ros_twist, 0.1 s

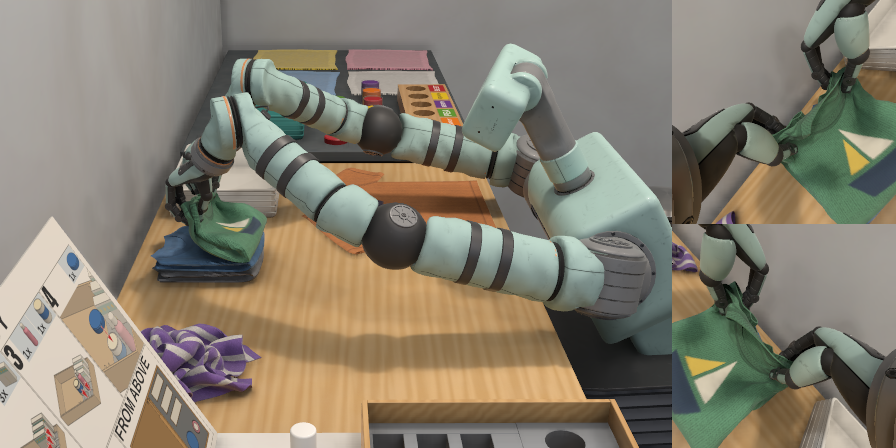R 781 -62 107, -6 15 -99, 98 21 -3, 2, tips 14 33 104, 17 48 105, 3 47 105. L 786 47 108, -7 -14 -99, -96 28 3, 2, tips 14 -34 103, 18 -49 105, 3 -48 105. Base. Camera 566 1360 662, 0 -92 -40, -100 0 0

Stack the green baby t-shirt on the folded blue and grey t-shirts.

right_twist: {linear: {x: 0.042, y: -0.001, z: -0.058}, angular: {x: 0.00, y: 0.00, z: 0.00}}
right_gripper: {position: 0.000}
right_thumb: {thumb_x: 0.000, thumb_y: 0.000, thumb_z: 0.000}
right_index: {index_x: 0.000, index_y: 0.000, index_z: 0.000}
right_middle: {middle_x: 0.000, middle_y: 0.000, middle_z: 0.000}
left_twist: {linear: {x: 0.040, y: -0.001, z: -0.057}, angular: {x: 0.00, y: 0.00, z: 0.00}}
left_gripper: {position: 0.000}
left_thumb: {thumb_x: 0.000, thumb_y: 0.000, thumb_z: 0.000}
left_index: {index_x: 0.000, index_y: 0.000, index_z: 0.000}
left_middle: {middle_x: 0.000, middle_y: 0.000, middle_z: 0.000}
cmd_vel: {linear: {x: 0.000, y: 0.000}, angular: {z: 0.00}}
